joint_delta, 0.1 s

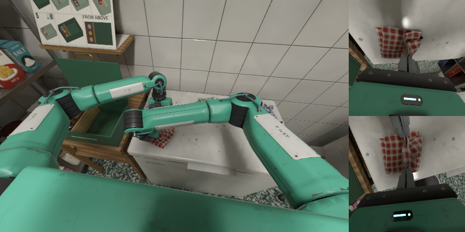R joints 74 -8 -97 97 -122 100 111, 429 156 97, 31 -14 -94, -11 -99 11, 2. L joints 68 35 -79 96 -88 93 49, 528 135 99, -33 -13 -93, -14 -97 18, 2. Torso joints 719. Base. Head 9 52. Camera 131 13 653, 61 9 -79, 15 -99 0

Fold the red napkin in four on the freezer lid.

R491476490459499494488502 L483521507492505480461501 B500500500
